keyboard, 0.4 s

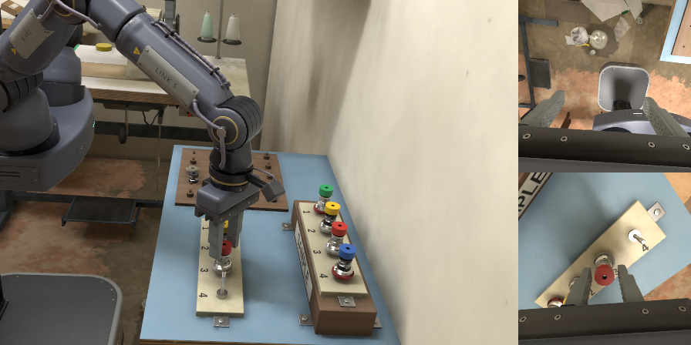R -2 534 760, 0 100 0, -58 0 -82, 36. L -201 327 1464, 0 100 0, 9 0 -100, 110. Base. Camera 1451, 5 46 89, 99 -11 0

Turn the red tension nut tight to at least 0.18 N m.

R> q47
